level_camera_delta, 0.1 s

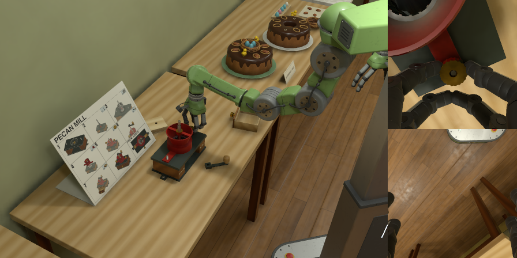R 742 996 1479, 0 100 0, -97 0 -23, 126, tips 18 -74 147, 18 74 147, -18 74 147, -18 -74 147. L 12 1161 1395, -4 100 -3, -56 0 83, 21, tips 19 19 146, 18 -18 146, -18 -5 141, -18 5 141. Base. Camera 2078, 1 64 77, 100 -1 0

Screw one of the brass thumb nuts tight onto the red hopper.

R501500500500500500500 L504499500500514500485t499476490i503532484m500517491r500483491 B500500500
